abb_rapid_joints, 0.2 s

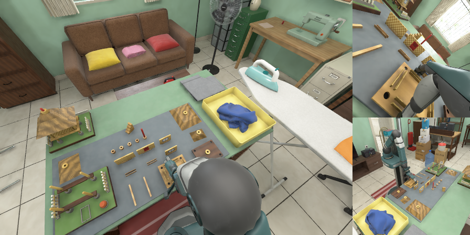R joints -96 40 133 -31 -5, 2 434 22, 5 1 -100, -17 99 0, 96, tips 16 -21 118, 21 112 120, 4 112 122. Torso joints 655. Base. Head 72 54. Camera -37 243 802, 18 55 -81, 95 -32 0
MoveAbsJ [-96.0,40.3,133.4,-30.8,-4.8], vmax, fine, tool0;
g_MoveTo 96.0;
Set_thumb [15.7,-21.1,118.2];
Set_index [20.8,112.3,119.8];
Set_middle [4.1,112.3,121.6];
Set_torso [654.8];
Set_base [0.0,0.0,0.0];
Set_head [71.5,54.4];

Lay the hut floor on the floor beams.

MoveAbsJ [-94.9,36.2,134.0,-27.5,-4.8], vmax, fine, tool0;
Set_thumb [16.3,11.5,125.3];
Set_index [20.2,89.5,125.3];
Set_middle [4.1,99.3,123.8];
